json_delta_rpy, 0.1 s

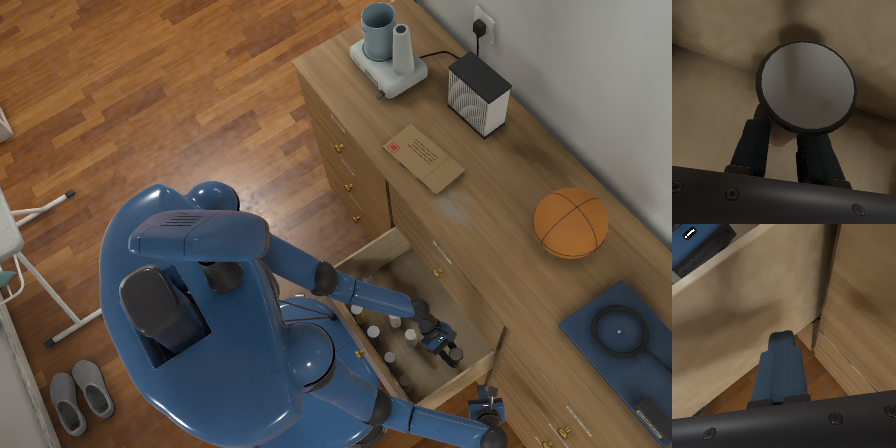R 447 -410 505, 36 61 -71, 86 -50 0, 0. L 459 -272 399, 12 -69 -72, -98 -17 0, 27. Camera 107 -639 2425, 13 44 -89, 84 -53 -14

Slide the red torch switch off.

{"left": {"position": {"x": -0.1, "y": 0.2, "z": -3.1}, "grip": 0.11}}
